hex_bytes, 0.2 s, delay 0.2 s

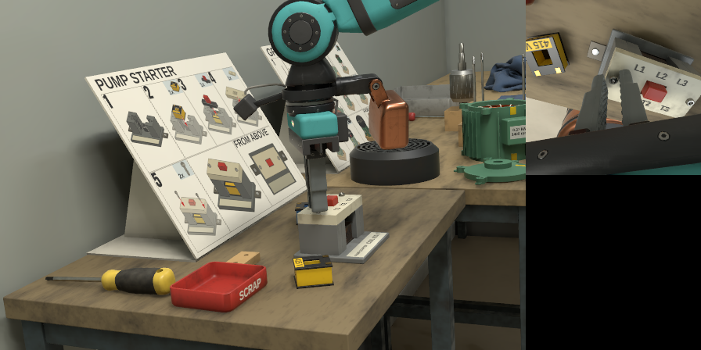R 51 249 988, 0 100 0, -12 0 99, 15. Camera 1090, -2 21 98, 100 9 0

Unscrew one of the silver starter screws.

7F97F87FF7FD8022D5FFF
